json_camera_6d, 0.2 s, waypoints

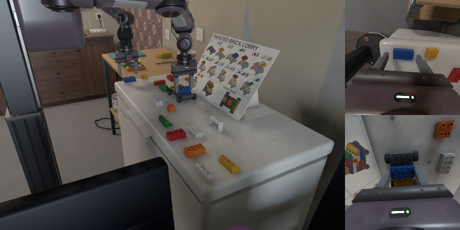R 51 -124 1159, -1 88 47, -89 20 -40, 62. L -243 -231 1373, 0 89 46, 90 -20 38, 77. Base. Camera 475, 0 -89 -46
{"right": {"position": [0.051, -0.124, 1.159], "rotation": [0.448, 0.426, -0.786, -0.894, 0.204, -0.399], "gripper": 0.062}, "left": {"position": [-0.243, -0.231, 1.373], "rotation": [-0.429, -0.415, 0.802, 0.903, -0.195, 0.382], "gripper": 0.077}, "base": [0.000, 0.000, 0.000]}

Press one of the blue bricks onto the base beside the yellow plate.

{"right": {"position": [0.051, -0.115, 1.161], "rotation": [0.447, 0.426, -0.787, -0.894, 0.207, -0.397], "gripper": 0.052}, "left": {"position": [-0.242, -0.228, 1.375], "rotation": [-0.429, -0.415, 0.802, 0.903, -0.194, 0.383], "gripper": 0.077}, "base": [0.000, 0.000, 0.000]}
